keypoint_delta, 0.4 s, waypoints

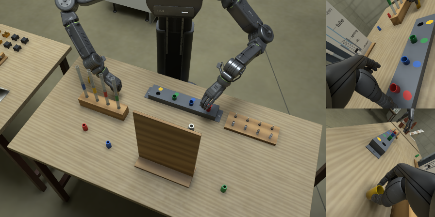R -243 1245 997, 0 100 0, 92 0 -38, 9, tips 13 23 105, 13 53 106, 5 37 62, -8 34 54, -18 33 49. L 221 1175 873, 0 100 0, 82 0 57, 81, tips 13 10 103, 18 -89 104, 3 -90 105, -11 -90 102, -24 -88 86. Base. Camera 1287, 0 82 57, 100 0 0

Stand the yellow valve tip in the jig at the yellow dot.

R527463501507499509492500522t501513496i502488495m500500496r500500496l501500497 L500500500 B500500500
